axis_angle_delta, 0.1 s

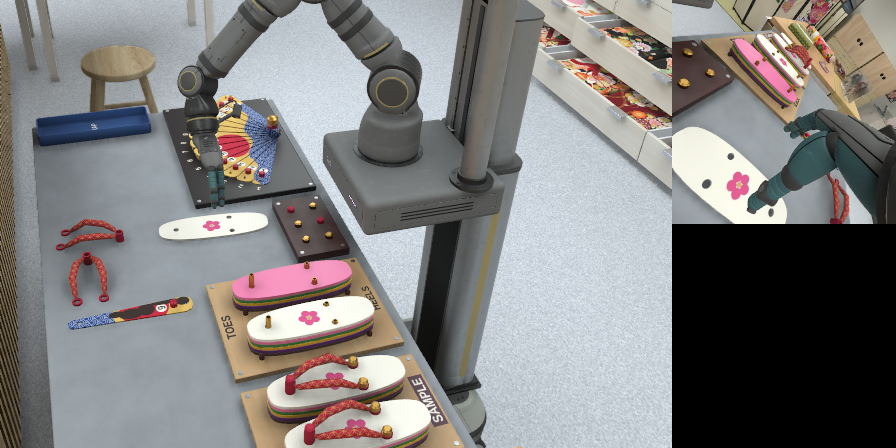R 434 -1 96, 0 2 -100, 6 100 2, 81, tips 13 -11 103, 18 89 104, 3 90 105. Base. Camera 645 1297 984, -28 -75 -60, -95 31 5

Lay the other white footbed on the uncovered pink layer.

position: 0.5 -1.6 -2.3; rotation: -0.11 -0.54 -0.83 0.5; thumb: 0.0 0.0 0.0; index: 0.0 -0.1 0.1; middle: 0.0 -0.1 0.0
base: 0.0 0.0 0.0
